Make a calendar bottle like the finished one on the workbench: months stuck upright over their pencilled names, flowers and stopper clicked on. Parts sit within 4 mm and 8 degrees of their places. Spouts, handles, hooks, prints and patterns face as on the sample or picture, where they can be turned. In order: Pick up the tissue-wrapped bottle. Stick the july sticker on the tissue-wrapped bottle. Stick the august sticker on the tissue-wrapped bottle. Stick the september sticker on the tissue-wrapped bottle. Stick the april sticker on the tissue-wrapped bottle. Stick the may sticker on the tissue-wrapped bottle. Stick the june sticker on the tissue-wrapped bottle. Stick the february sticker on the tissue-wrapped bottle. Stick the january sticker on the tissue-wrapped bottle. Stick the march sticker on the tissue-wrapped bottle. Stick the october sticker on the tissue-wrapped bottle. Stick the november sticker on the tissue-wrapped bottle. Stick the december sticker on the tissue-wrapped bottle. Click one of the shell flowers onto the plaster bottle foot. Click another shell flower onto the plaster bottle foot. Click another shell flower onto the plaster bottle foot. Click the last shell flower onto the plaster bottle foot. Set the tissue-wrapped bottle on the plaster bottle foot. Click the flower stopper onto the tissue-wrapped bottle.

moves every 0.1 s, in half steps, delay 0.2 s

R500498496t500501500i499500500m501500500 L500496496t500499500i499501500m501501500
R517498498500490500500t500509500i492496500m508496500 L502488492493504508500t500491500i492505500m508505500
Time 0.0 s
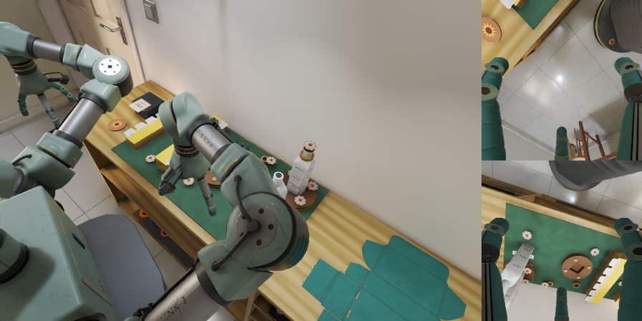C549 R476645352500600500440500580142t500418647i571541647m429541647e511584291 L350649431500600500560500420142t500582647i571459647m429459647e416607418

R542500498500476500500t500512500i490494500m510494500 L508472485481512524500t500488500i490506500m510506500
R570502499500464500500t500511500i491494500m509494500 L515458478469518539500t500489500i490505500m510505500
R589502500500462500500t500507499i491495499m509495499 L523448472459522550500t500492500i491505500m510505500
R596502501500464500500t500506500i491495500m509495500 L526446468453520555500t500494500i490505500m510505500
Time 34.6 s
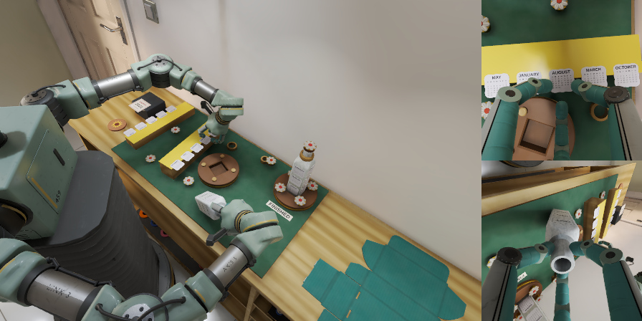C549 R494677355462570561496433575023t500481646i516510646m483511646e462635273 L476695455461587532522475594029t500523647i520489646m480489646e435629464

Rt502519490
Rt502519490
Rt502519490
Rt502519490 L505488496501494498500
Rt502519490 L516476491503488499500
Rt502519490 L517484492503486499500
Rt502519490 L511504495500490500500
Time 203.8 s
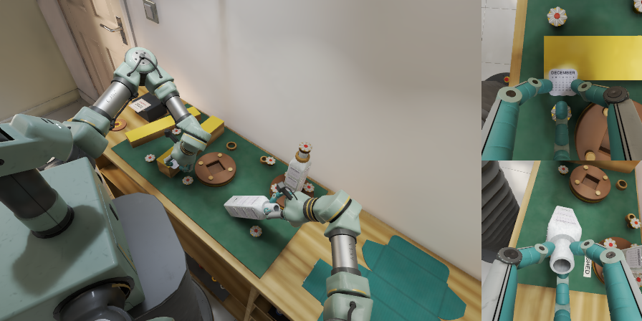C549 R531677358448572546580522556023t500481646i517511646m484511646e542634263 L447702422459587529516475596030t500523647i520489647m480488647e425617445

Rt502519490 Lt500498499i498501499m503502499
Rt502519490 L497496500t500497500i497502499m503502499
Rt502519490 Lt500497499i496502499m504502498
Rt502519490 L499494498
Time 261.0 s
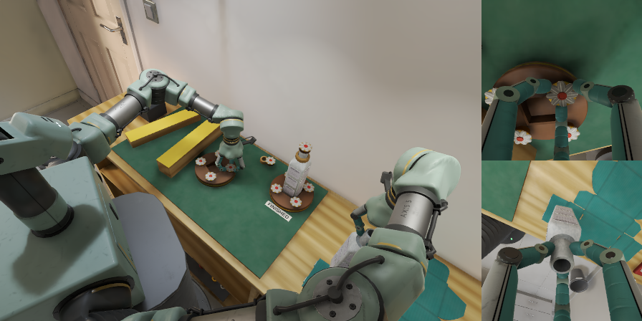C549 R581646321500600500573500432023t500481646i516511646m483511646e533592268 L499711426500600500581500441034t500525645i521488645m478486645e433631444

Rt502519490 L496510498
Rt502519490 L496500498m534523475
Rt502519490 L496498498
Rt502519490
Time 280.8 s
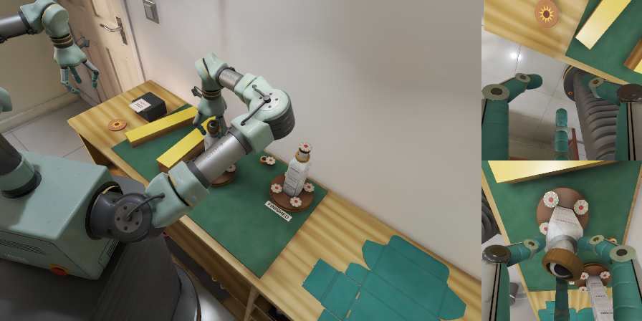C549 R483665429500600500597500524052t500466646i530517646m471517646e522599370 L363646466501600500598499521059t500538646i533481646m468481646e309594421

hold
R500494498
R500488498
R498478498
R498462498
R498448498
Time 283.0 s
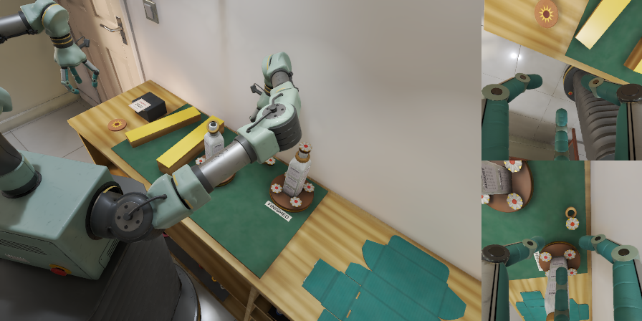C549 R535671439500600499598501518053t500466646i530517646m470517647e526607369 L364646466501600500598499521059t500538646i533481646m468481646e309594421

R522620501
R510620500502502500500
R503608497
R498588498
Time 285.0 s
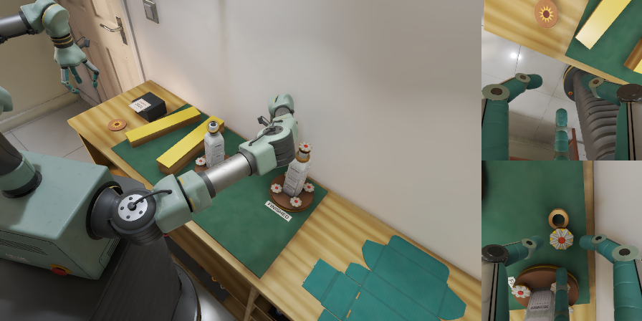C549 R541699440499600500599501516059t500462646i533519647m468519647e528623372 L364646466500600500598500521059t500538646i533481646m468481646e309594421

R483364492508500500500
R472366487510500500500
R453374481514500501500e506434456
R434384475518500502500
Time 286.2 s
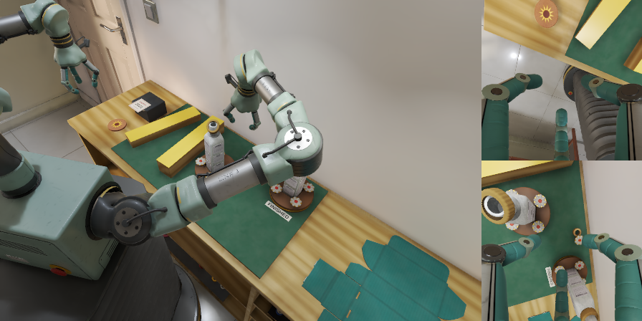C549 R504649428499594533599496515062t500461646i534519647m466520647e534602345 L364646466501600500598500521059t500538646i533481646m468481646e309594421

R398504470528500504500
R428526483522498503500
R463528493514498503500
hold
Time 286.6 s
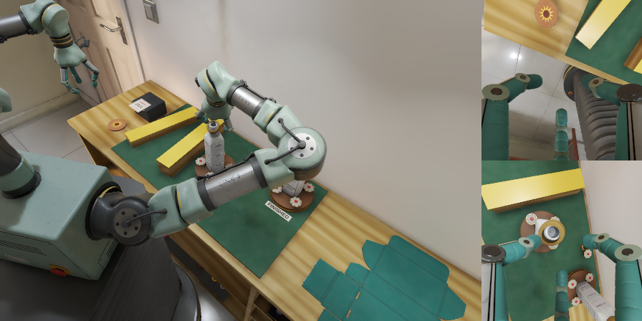C549 R485649423498587549599494515062t500461646i534519647m466520647e535603344 L363646466501600500598499521059t500538646i533481646m468481646e309594421

R496502499
hold
hold
hold
hold
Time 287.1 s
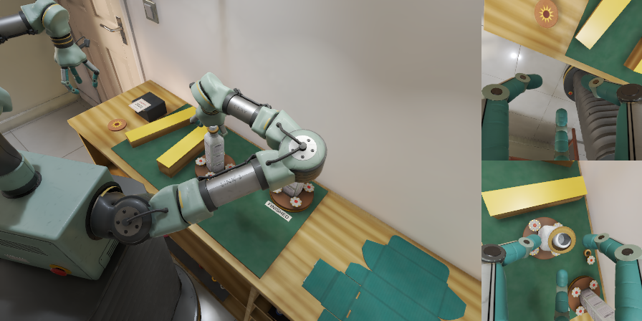C549 R483651423497586551599495515062t500461646i534519647m466520647e536605344 L364646466501600500598500521059t500538646i533481646m468481646e309594421

hold
R500500498
hold
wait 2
R494506507500506492500
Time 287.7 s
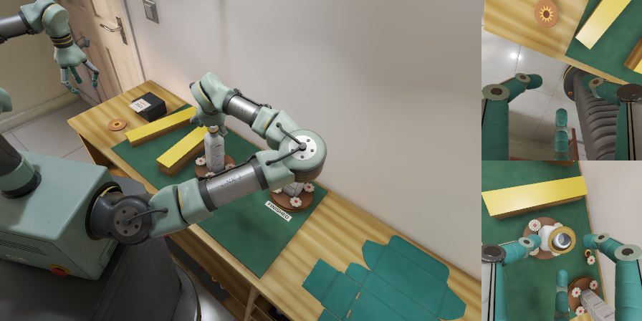C549 R484651424497586551599495515062t500461646i534519647m466520647e536605344 L363646466501600500598499521059t500538646i533481646m468481646e309594421

R491516514499510485500
R490524518e477478546
R494526519
R499522514
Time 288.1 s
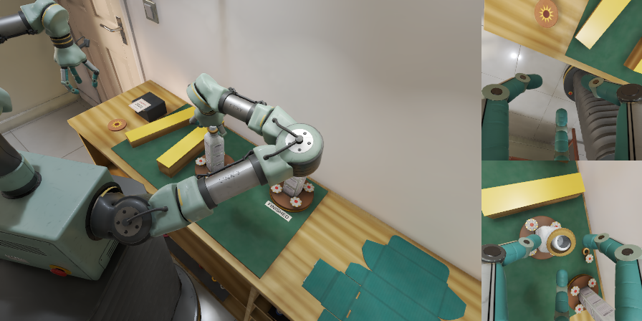C549 R483654426504586551599489511062t500461646i534519647m466520647e533602349 L363646466501600500598499521059t500538646i533481646m468481646e309594421

R502518509
R501510504
R500506502
R498502500500500498500
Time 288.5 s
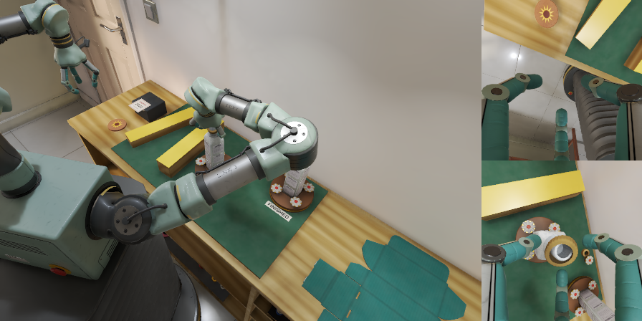C549 R483658428504586551599489511062t500461646i534519647m466520647e533603351 L363646466501600500598500521059t500538646i533481646m468481646e309594421

hold
hold
Rt500504500i496498500m504497500
Rt500511500i491495500m509494500
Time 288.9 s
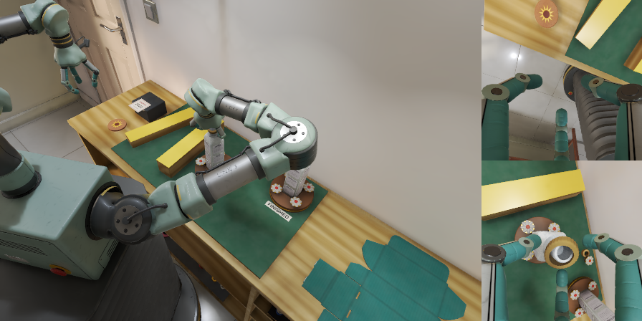C549 R483658428505586551599488511062t500461646i534519647m466520647e533603352 L363646466501600500598499521059t500538646i533481646m468481646e309594421

Rt500501500i498499500m502499500
Rt500501500i498499500m502499500
Rt500501500i499499500m502499500
Ri498499500
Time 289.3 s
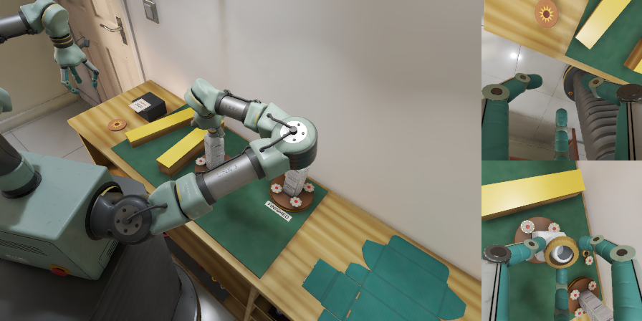C549 R483658428505586551599488511052t500465646i529517647m471517647e533603352 L363646466501600500598499521059t500538646i533481646m468481646e309594421

Ri497498500m503498500
Ri498499500
Rt500501500
Ri499499500m502499500
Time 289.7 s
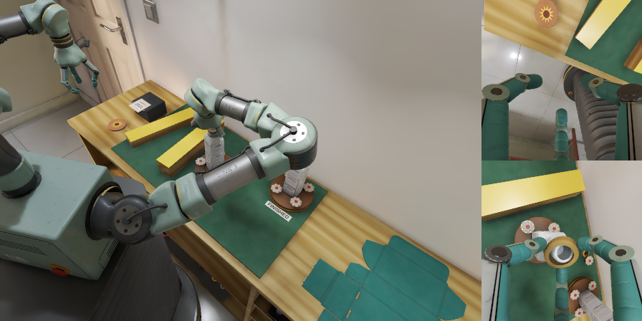C549 R483658428505586551599488511045t500469646i527515647m474515647e533603352 L363646466501600500598499521059t500538646i533481646m468481646e309594421

Ri498499500
Rt500503500m501500500
Rt500501500m502499499
hold
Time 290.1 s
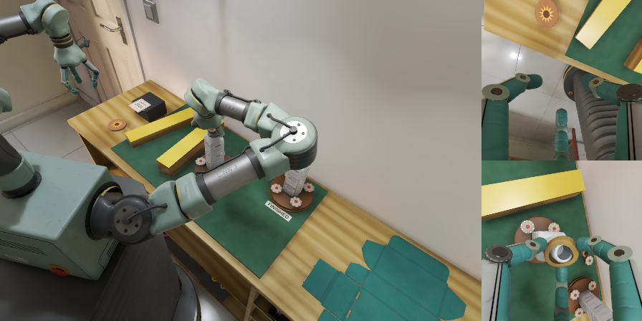C549 R483658428505586551599488511043t500470646i526515647m475514647e533603352 L363646466501600500598499521059t500538646i533481646m468481646e309594421

Ri498499499
hold
Rt500501500
hold
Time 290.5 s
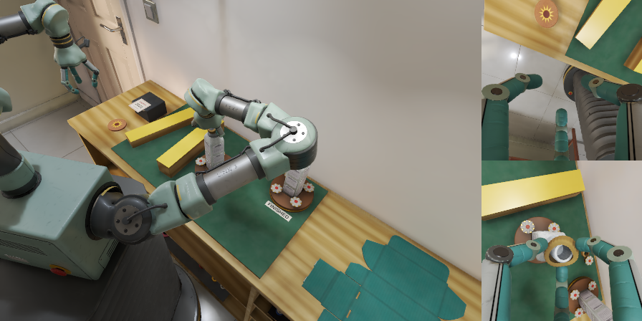C549 R483658428505586551599488511041t500470646i525514646m476514646e533603352 L363646466501600500598499521059t500538646i533481646m468481646e309594421

Rm501499500
R500496502494500501500t500499500i499500500
R501494504485500501500i501501500m498501500
R501492506475500502500i502501500m497502500
R501492506467500503500t500499500
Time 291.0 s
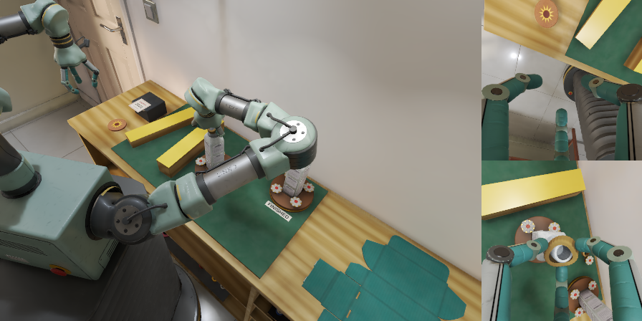C549 R483658429505588548599489511041t500470646i525514646m476514646e532602353 L363646466501600500598499521059t500538646i533481646m468481646e309594421

R501494506460500505500
R500496508458500505500
R499500506458500505500
R499502504460500503500
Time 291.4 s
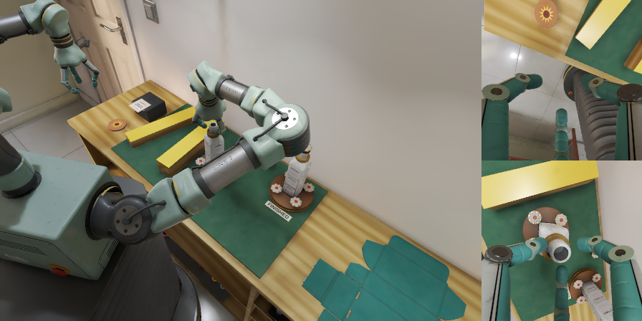C549 R483658430502596527599494513045t500469646i527515646m474515646e527598360 L363646466501600500598499521059t500538646i533481646m468481646e309594421

R498506502464500504500
R498510502470500503500
R498516500481500502500
R500522498
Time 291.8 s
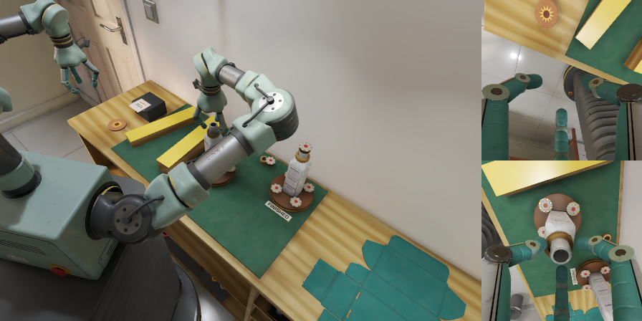C549 R483659430500600504599500514045t500469646i527515646m474515646e521596368 L363646466501600500598499521059t500538646i533481646m468481646e309594421

R501522496
R501522496
R500514498
R498508498
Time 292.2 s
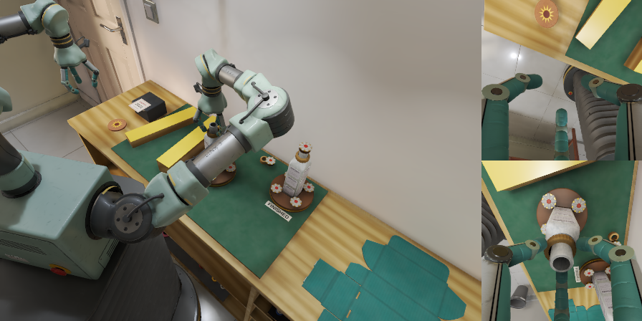C549 R483663430500600500599500514045t500469646i527515646m474515646e521597370 L363646466501600500598499521059t500538646i533481646m468481646e309594421

R498502498
R498500498
hold
hold
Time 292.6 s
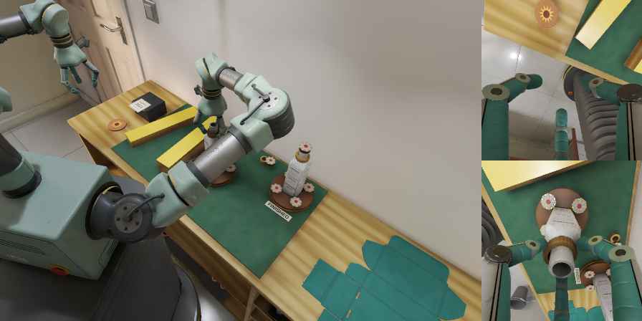C549 R483665430500600500599500514045t500469646i527515646m474515646e521598370 L363646466501600500598499521059t500538646i533481646m468481646e309594421

Rt500496500i503502500m496502500
hold
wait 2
R498496498
R498494498
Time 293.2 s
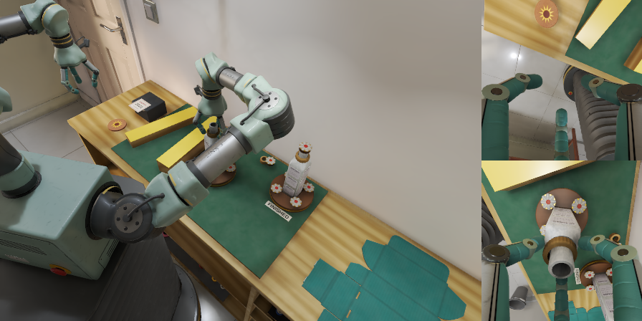C549 R483665430500600500599500514053t500465646i530517646m470517646e521598370 L363646466501600500598499521059t500538646i533481646m468481646e309594421

R498490498
R500484498
R500470498
R498454498
R498440498
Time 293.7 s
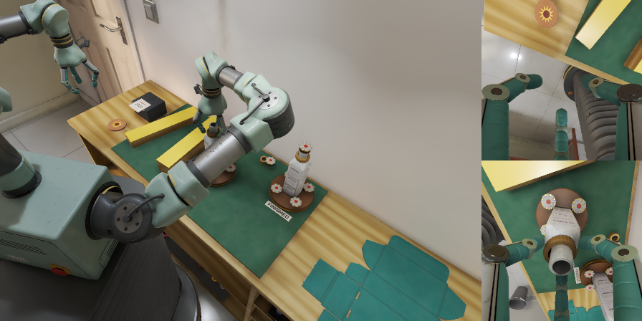C549 R483662430500600500599500514053t500465646i530517646m470517646e521597370 L363646466501600500598499521059t500538646i533481646m468481646e309594421

R498432498
R515436499
R542452504500498500500
R576476509500496500500
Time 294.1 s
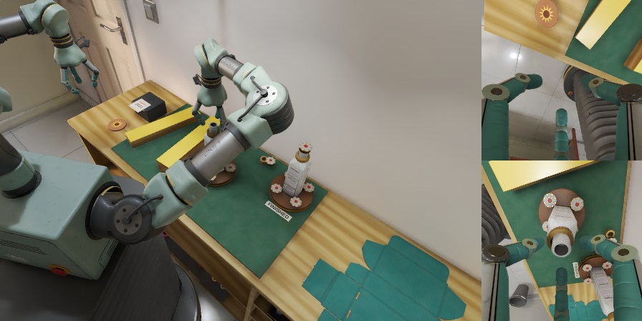C549 R484652430500600500599500514053t500465646i530517646m470517646e519592368 L363646466501600500598499521059t500538646i533481646m468481646e309594421

R603502516500494500500
R617522517
R621532518500496500500
R619538517500496498500
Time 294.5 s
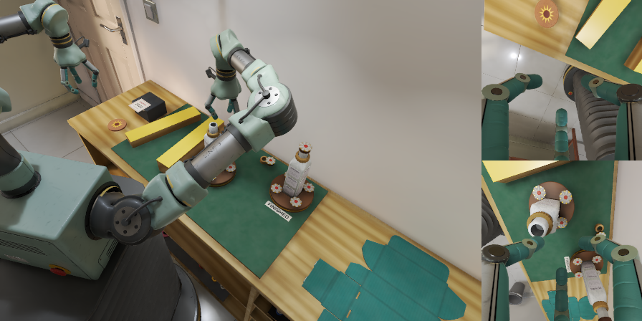C549 R500650433499600500599501517053t500465646i530517646m470517646e522593365 L363646466501600500598499521059t500538646i533481646m468481646e309594421

R617542517500496498500
R613550516500496498500
R607560514500496498500
R598572512500496498500
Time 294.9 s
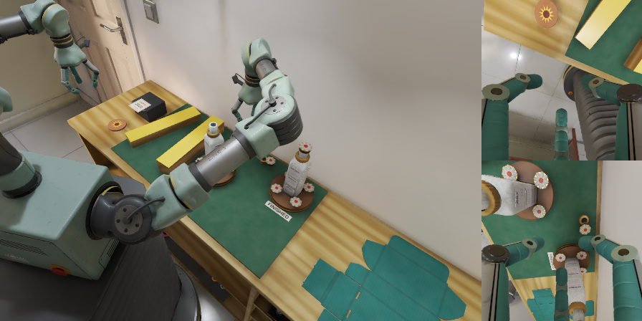C549 R521658436499600500598501519053t500465646i530517646m470517646e525599365 L363646466501600500598499521059t500538646i533481646m468481646e309594421

R586586511500496498500
R568598509
R548610507
R530616505502498500500
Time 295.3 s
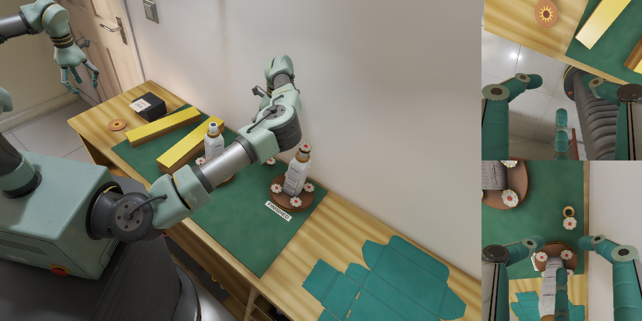C549 R537673439500600500598500521053t500465646i530517646m470517646e526608369 L364646466501600500598499521059t500538646i533481646m468481646e309594421

R514622501
R506614499
R500600498
R498570498
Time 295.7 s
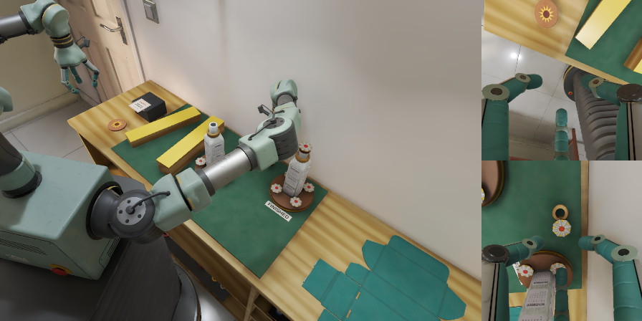C549 R542695440499600500597501522053t500465646i530517646m470517646e527621372 L364646466501600500598500521059t500538646i533481646m468481646e309594421

R497536497
hold
hold
hold
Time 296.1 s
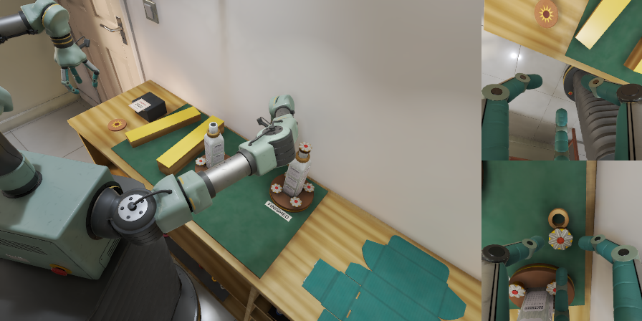C549 R542705440499600500597501522053t500465646i530517646m470517646e527626372 L364646466501600500598500521059t500538646i533481646m468481646e309594421

hold
hold
hold
R497496497
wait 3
R497512497
R496530499
R494544499500500498500
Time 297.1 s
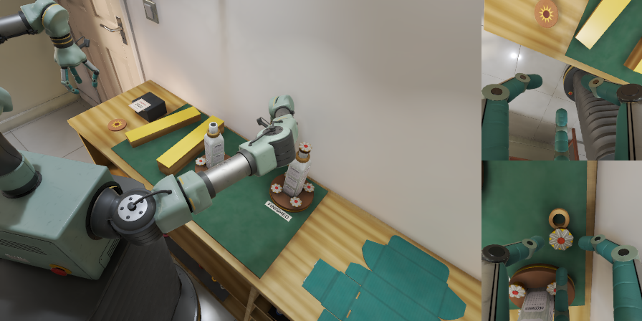C549 R542705440500600500597500522053t500465646i530517646m470517646e528626372 L364646466501600500598500521059t500538646i533481646m468481646e309594421

R496546499
R497540497
R497530497
R498514498500500500500
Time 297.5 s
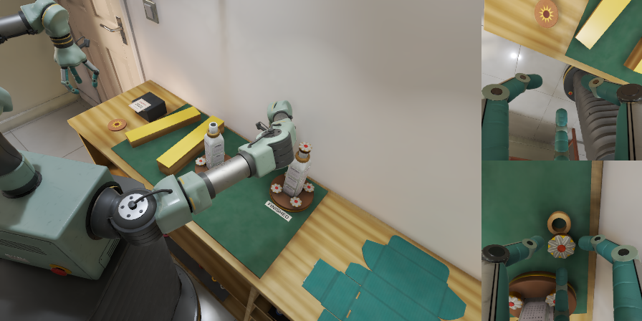C549 R541712440500600500597500522053t500465646i530517646m470517646e527631374 L364646466501600500598500521059t500538646i533481646m468481646e309594421

R498504498
R498498498
hold
Rt500504500i497498500m503498500
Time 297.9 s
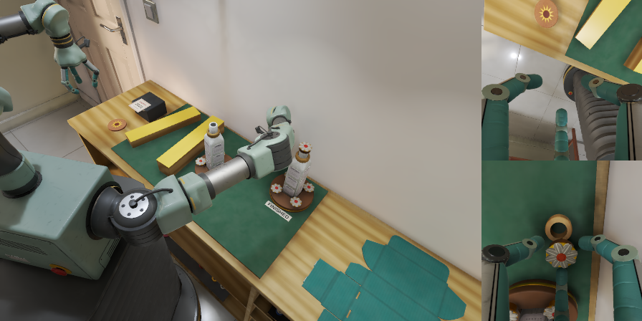C549 R541716440500600500597500522053t500465646i530517646m470517646e527632374 L364646466501600500598500521059t500538646i533481646m468481646e309594421

Rt500505500i496498500m504498500
Rt500505500
Rt500505500i496498500m504498500
Rt500505500i496498500m504498500
Rt500505500i496498500m504498500
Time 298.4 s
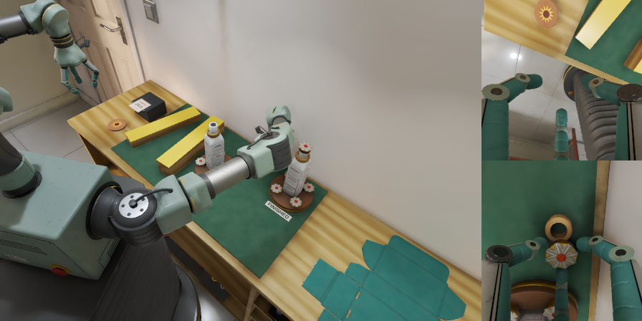C549 R541716440500600500597500522044t500470646i526515646m473515646e527632374 L364646466501600500598500521059t500538646i533481646m468481646e309594421

Rt500505500i496498500m504498500
Rt500500501i499499500m499500500
Rt500505498i494496497m507496497
Rt500511495i486492494m514492494
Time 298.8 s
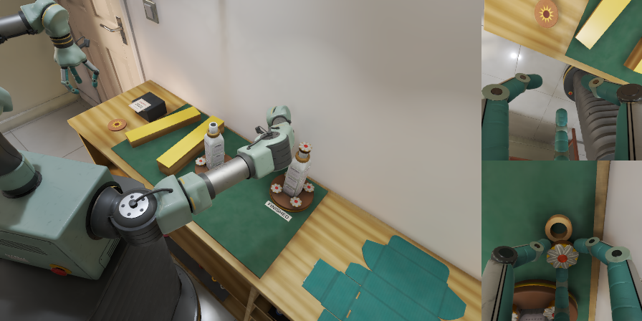C549 R541716440500600500597500522037t500475647i523514647m476514647e527632374 L364646466501600500598499521059t500538646i533481646m468481646e309594421

Rt500515493i482489491m519489491
R497490497
R497482497
R498468498m516490492
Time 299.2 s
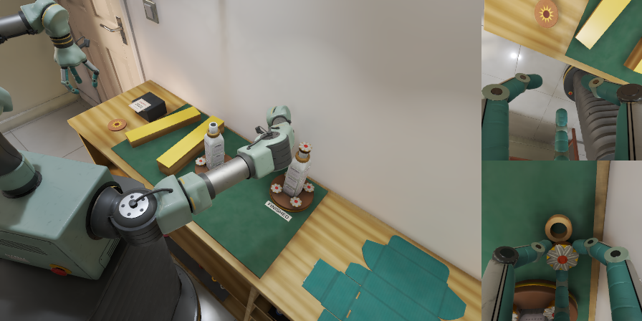C549 R541716440500600500597500522032t500477646i521513646m479513645e527632374 L364646466501600500598500521059t500538646i533481646m468481646e309594421

R498454498
R497430497e497458503
R493406496500498500500
R482386496500496500500
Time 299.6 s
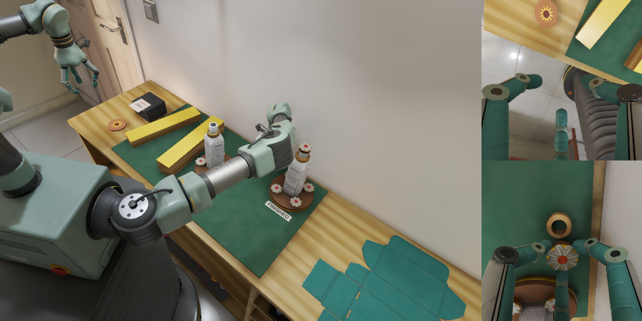C549 R541710440500600500597500522032t500477646i521513646m479513645e527628373 L364646466501600500598500521059t500538646i533481646m468481646e309594421

R471378493500492500500
R453380489498490500500
R440386486498490500500
R424394484498488500500
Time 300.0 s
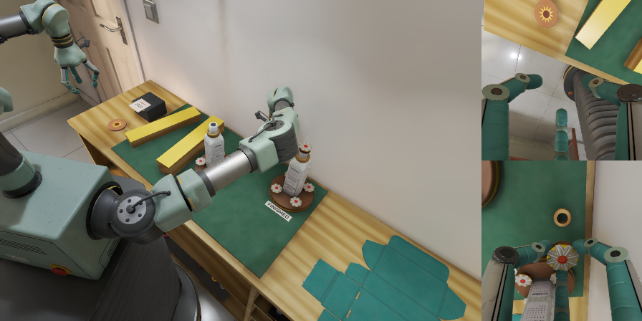C549 R538691439500600501597500525032t500477646i521513646m479513645e528615369 L364646466501600500598500521059t500538646i533481646m468481646e309594420

R414400482500488500500
R406406480500488500500
R404410480500488500500
R402412481500488500500
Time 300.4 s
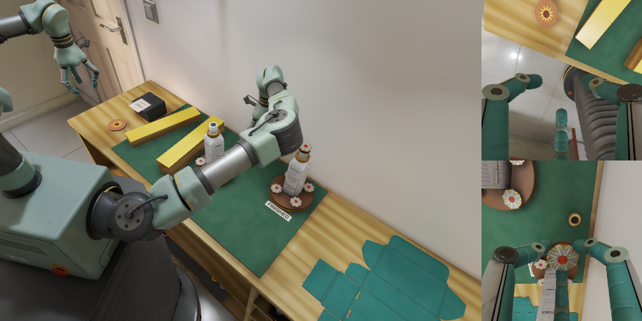C549 R525673437501600500595499532032t500477646i521513646m479513645e527604365 L364646466501600500598500521059t500538646i533481646m468481646e309594421

R400416481500488502500
R396418480498488502500
R394422480498486500500
R392424479500486500500
